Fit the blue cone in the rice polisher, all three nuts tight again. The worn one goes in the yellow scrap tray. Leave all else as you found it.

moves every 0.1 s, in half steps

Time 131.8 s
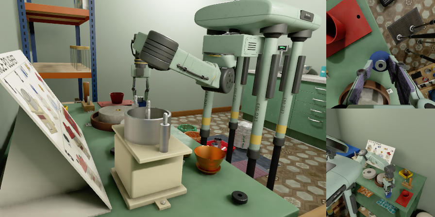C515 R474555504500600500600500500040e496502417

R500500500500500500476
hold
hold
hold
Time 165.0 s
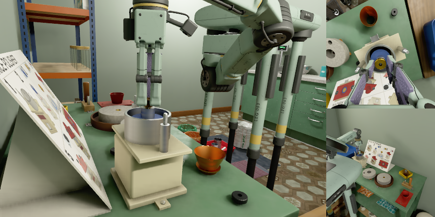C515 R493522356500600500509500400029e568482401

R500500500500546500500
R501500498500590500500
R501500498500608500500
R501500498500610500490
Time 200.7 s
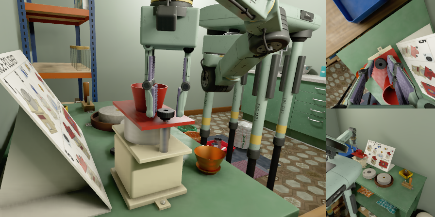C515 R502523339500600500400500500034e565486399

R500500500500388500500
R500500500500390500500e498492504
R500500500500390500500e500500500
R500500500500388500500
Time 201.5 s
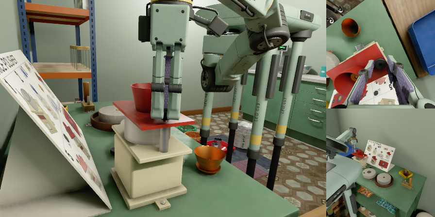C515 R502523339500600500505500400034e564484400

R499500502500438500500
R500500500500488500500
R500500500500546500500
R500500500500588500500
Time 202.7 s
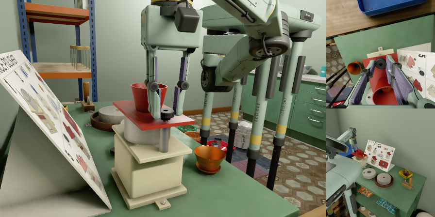C515 R502523339500600500401500485028e565489397

R500500500500614500500
R500500500500612500500
R500500500500610500500
R500500500500614500500
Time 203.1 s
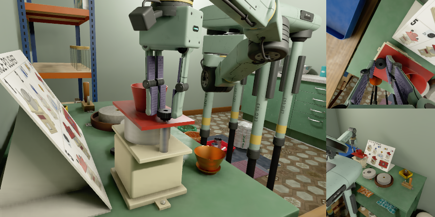C515 R502523339500600500421500561028e565492396

R500500500500614500500
R499500502500612500500
R499500502500614500500
R499500502500612500500
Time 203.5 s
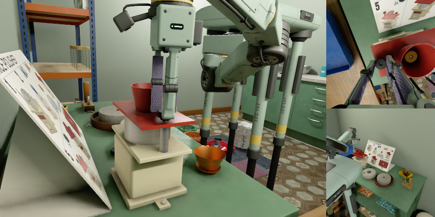C515 R502523339500600500492500600028e565494395

R500500500500612500500
R500500500500612500500
R500500500500612500500
R499500502500614500500
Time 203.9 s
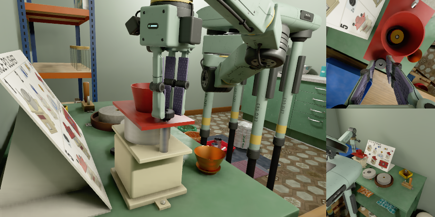C515 R502523339500600500566500575028e564496394

R501500503500614500500
R502500501500612500500e505492504
R502500501500612500500
R502500501500614500500
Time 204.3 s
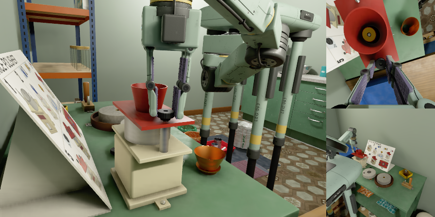C515 R501523339500600500600500502028e564495394

R502500501500612500500
R502500501500604500500
R500500500500568500500
hold
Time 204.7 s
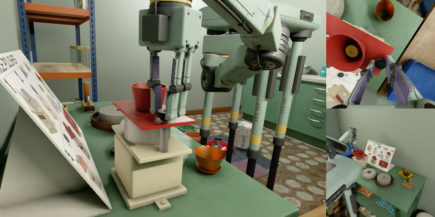C515 R501523339500600500579500439028e564497394

hold
hold
R502500501500496500510
R502500501500486500506
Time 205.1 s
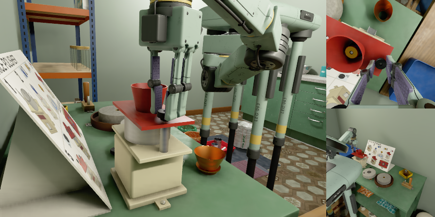C515 R502523339500600500579500439030e564497394

R501500498500450500500
R499498497500412500500
R500498500500392500500
R500498500500386500500
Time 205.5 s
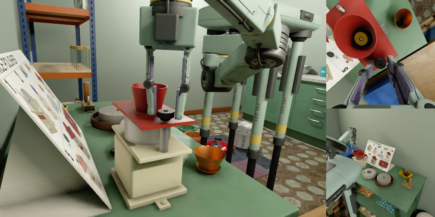C515 R502523339500600500600500497034e564495394

R500500500500386500500
R500502500500388500500
R500500500500388500500
R500500500500386500500
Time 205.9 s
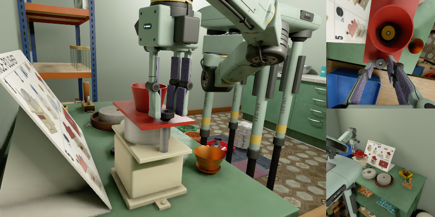C515 R502523339500600500570500571034e564494395

R500500500500388500500
R500500500500390500500
R500500500500386500500
R500500500498386499500
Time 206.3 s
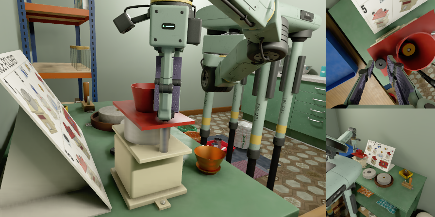C515 R502523339500600500497500600034e565492396

R503500499498388499500
R502500501500388500500
R500500500499386502500
R500498500500388500500
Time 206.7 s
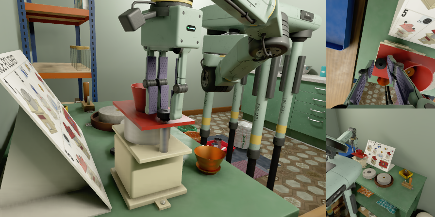C515 R502523339500600500425500567034e565489397

R500498500500386500500
R500500500500386500500
R500500500500390500500
R500500500500390500500
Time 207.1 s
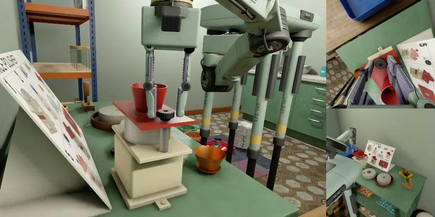C515 R502523339500600500400500492034e565486399

R500500500500386500500
R500500500500386500500
R500500500500388500500e499498502
R500500500500390500500
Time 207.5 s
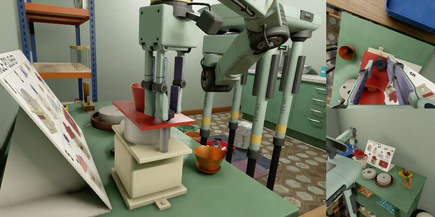C515 R502523339500600500438500421034e564484400

R500500500500386500500e501502498
R500498500500388500500e501504498
R500502500500386500500
R500504500500394500487
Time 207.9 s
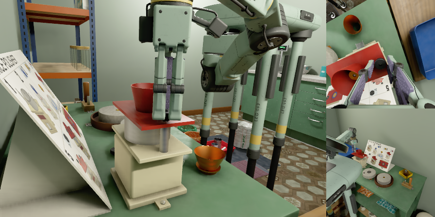C515 R502523339500600500514500401034e564484400

R499500502500438500500
R499498502500488500500
R500500500500546500500
R500500500500588500500
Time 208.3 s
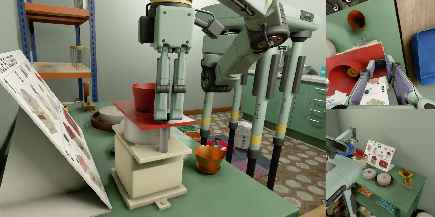C515 R502523339500600500510500401028e564484400

R500500500500610500500
R500500500500614500490
R500500500500614500500
R500500500500610500500
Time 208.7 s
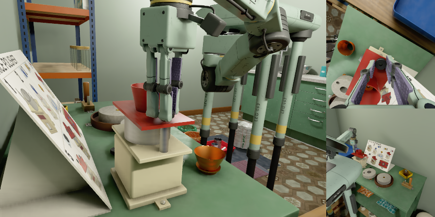C515 R502523339501600500434500424028e565487398

R500500500500612500500
R500500500502612501500
R500500500502614501500
R499500502500612500500
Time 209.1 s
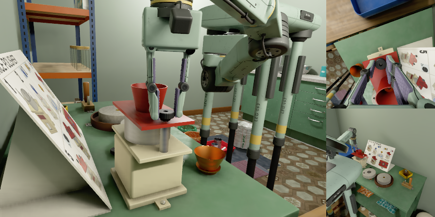C515 R502523339500600500400500495028e565490397

R499500502500612500500
R499500502500614500500
R499500502500612500500
R499500502500612500500
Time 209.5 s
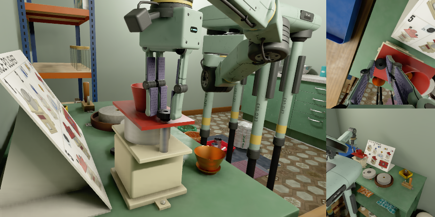C515 R502523339500600499428500570028e565492396

R499500502500614500500
R499500502500612500500
R499500502501612498500
R502500501501614498500
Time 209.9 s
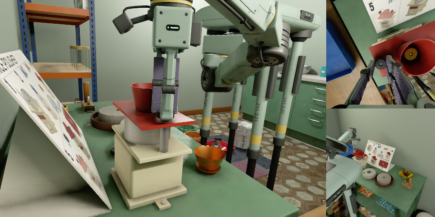C515 R501523339500600500502500600028e565494395

R502500501500612500500
R502500501500612500500
R502500501500612500500
R502500501500612500500
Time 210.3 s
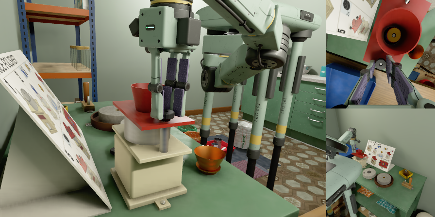C515 R501523339500600500574500567028e565496394

R502500501500612500500
R502500501500614500500e501492503
R502500501500614500500
R502500501500612500500
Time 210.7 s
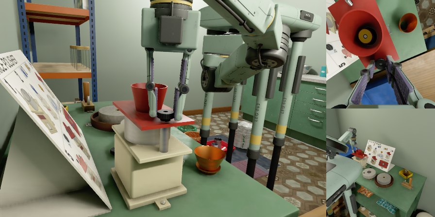C515 R501523339500600500600500491028e565496394

R500500500500610500500
R500500500500602500500
R501500498500568500500
R501498498500528500500
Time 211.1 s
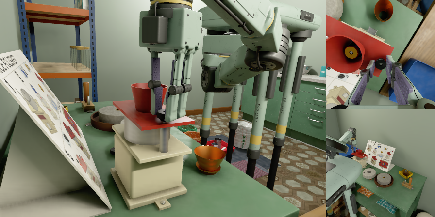C515 R502523339500600500578500437028e564497394

hold
hold
R500498500500496500510
R501498498500484500506
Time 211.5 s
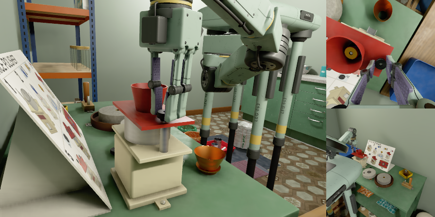C515 R502523339500600500579500438030e564497394

R501498498500448500500
R500498500500410500500
R500498500500392500500
R500500500500388500500
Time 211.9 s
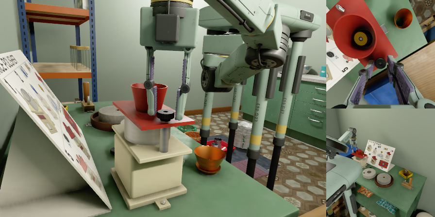C515 R502523339500600500600500496034e564496394

R500502500500386500500
R500502500500386500500
R500498500500390500500
R500498500500388500500
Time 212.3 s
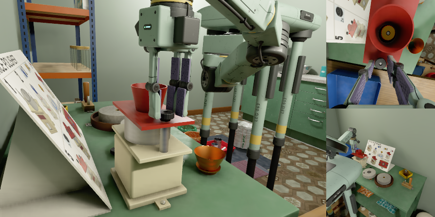C515 R502523339500600500571500571034e565494395

R500500500500386500500
R500500500500388500500
R500500500500390500500
R500500500500386500500
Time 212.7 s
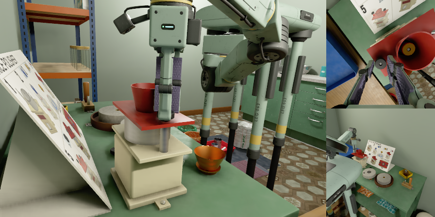C515 R502523339500600500498500600034e565492396

R501500498500386500500
R500500500500386500500
R500500500500388500500
R500500500500386500500
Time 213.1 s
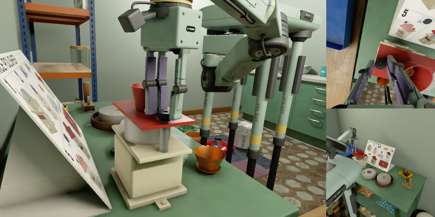C515 R502523339500600500426500567034e565490397

R502500501500388500500
R502500501500386500500
R500498500498386499500
R498498499500386500500
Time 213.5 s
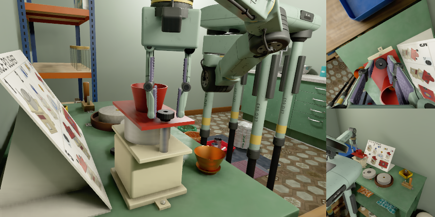C515 R502523339500600500400500491034e565487399

R500500500500386500500
R500500500500390500500
R500500500500388500500e500498500
R500500500500386500500
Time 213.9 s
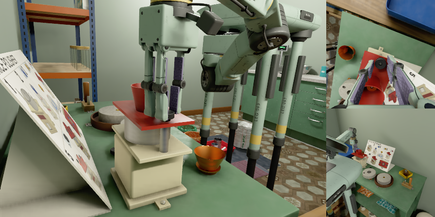C515 R502523339500600500438500422034e565484400

R500502500500388500500e501502498
R500500500500386500500e501504498
R500502500500388500500
R499502502500394500487
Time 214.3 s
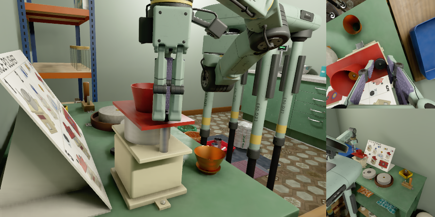C515 R502523339500600500514500401034e565484400

R499500502500436500500
R500500500500488500500
R500500500500546500500
R500500500500588500500
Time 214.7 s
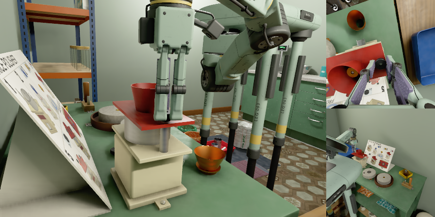C515 R502523339500600500510500400028e565484400

R500500500500608500500
R500500500500612500490
R500500500500614500500
R500500500500614500500
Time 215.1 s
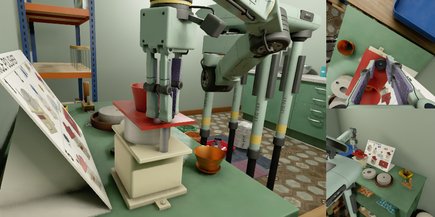C515 R502523339501600500435500424028e565487398

R500500500500612500500
R500500500502612501500
R500500500502612501500
R500500500500612500500
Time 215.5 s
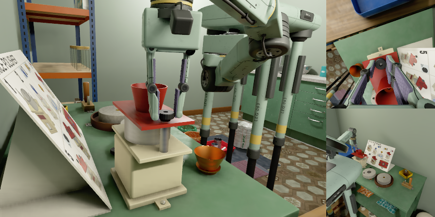C515 R502524339500600500400500494028e565490397

R500500500500614500500
R499500502500614500500
R499500502500614500500
R499500502500616500500
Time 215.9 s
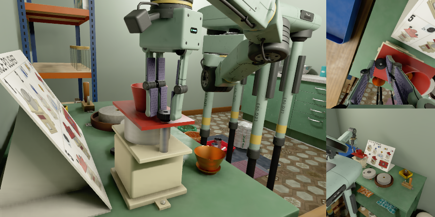C515 R502524339500600500428500570028e565492396

R499500502500614500500
R500500500500612500500
R500500500500614500500
R500500500500612500500
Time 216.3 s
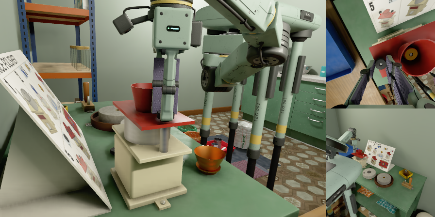C515 R502524339500600500502500600028e565494395

R501500503500612500500
R501500503500612500500
R502500501500614500500
R502500501500612500500
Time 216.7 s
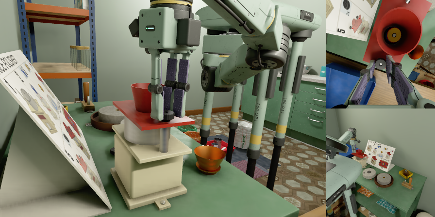C515 R501524339500600500574500567028e565496394

R502500501500614500500e500498500
R502500501500612500500
R502500501500612500500e501496503
R502500501500614500500
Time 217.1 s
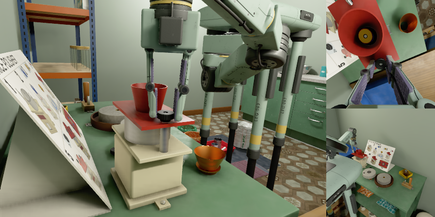C515 R501524339500600500600500492028e565496394

R502500501500612500500
R500500500500604500500
R500500500500566500500
hold
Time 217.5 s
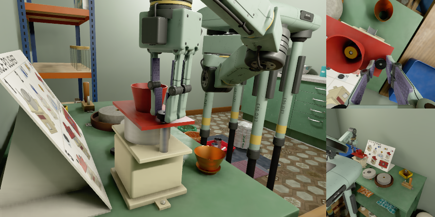C515 R502524339500600500578500437028e564497394

hold
hold
R501500498500496500510
R501498498500486500506
R501498498500448500500
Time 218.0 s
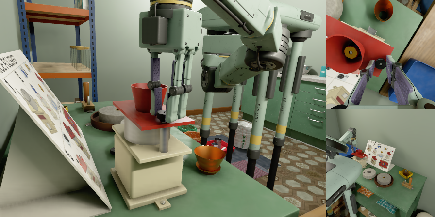C515 R502524339500600500580500440032e564497394

R500498500500412500500
R500498500500392500500
R500500500500388500500
R500500500500386500500
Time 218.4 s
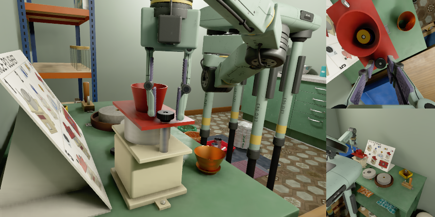C515 R502523339500600500600500507034e564495395

R500500500500386500500
R500500500500386500500
R500500500500390500500
R500500500500388500500
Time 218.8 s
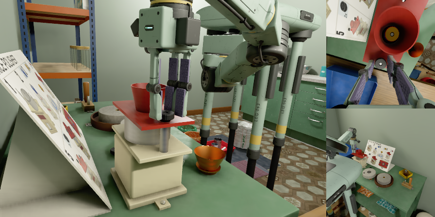C515 R502523339500600500563500578034e565493395

R500500500500388500500
R500500500500386500500
R500500500500386500500
R502500501500388500500
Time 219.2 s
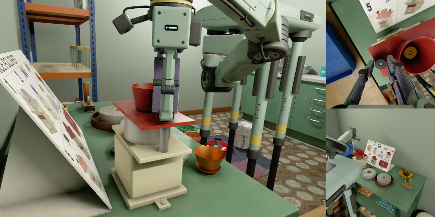C515 R502523339500600500487500599034e565491396

R502500501500388500500
R501500498498388499500
R500500500500386500500
R500500500500386500500
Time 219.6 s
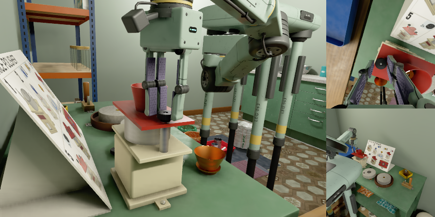C515 R502523339500600500419500559034e565489398

R500500500500388500500
R500498500500388500500
R500498500500388500500
R500500500500386500500
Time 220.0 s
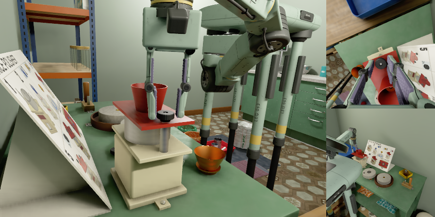C515 R502523339500600500402500482034e565486399

R498500499500386500500e498492504
R500500500500388500500e501500498
R500500500500386500500
R500500500500386500500
